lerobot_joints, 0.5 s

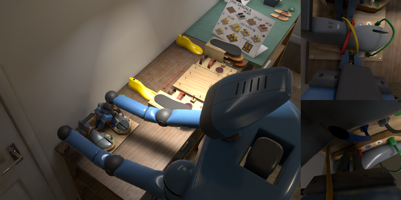R joints -12 58 41 28 -84 -64, 742 29 876, 13 51 -85, -97 24 -1, 15. L joints 2 60 36 28 -101 -94, 718 136 875, -7 -46 -89, -99 11 2, 16. Torso joints 554. Base. Camera -119 680 2285, 40 -54 -75, -80 -60 0
{"right_j1.pos": -11.7, "right_j2.pos": 57.5, "right_j3.pos": 40.8, "right_j4.pos": 28.5, "right_j5.pos": -83.8, "right_j6.pos": -64.0, "right_grip.pos": 16, "left_j1.pos": 2.0, "left_j2.pos": 60.4, "left_j3.pos": 36.2, "left_j4.pos": 27.8, "left_j5.pos": -100.6, "left_j6.pos": -93.8, "left_grip.pos": 17, "t1.pos": 554.0, "forward.pos": 0.0, "left.pos": 0.0, "turn_left.pos": 0.0}

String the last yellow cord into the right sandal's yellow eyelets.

{"right_j1.pos": -12.5, "right_j2.pos": 59.0, "right_j3.pos": 41.0, "right_j4.pos": 26.2, "right_j5.pos": -86.1, "right_j6.pos": -62.2, "right_grip.pos": 17, "left_j1.pos": 2.1, "left_j2.pos": 60.4, "left_j3.pos": 36.2, "left_j4.pos": 27.8, "left_j5.pos": -100.6, "left_j6.pos": -93.9, "left_grip.pos": 17, "t1.pos": 554.0, "forward.pos": 0.0, "left.pos": 0.1, "turn_left.pos": 0.0}
